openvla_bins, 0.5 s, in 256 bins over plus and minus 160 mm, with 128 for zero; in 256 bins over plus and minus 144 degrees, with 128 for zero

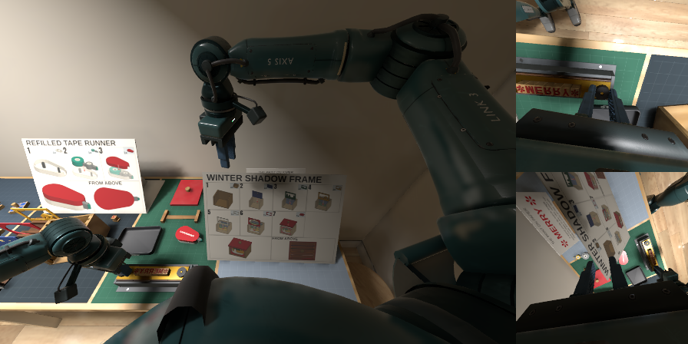R -74 -33 429, 0 73 68, -30 65 -70, 26. L -394 285 498, 0 73 68, -99 -10 11, 23. Base. Head -17 43. Camera 610, 0 -73 -68

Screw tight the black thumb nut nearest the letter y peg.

128 128 128 128 128 128 60 128 128 128 128 130 130 89 128 128 128 128 128
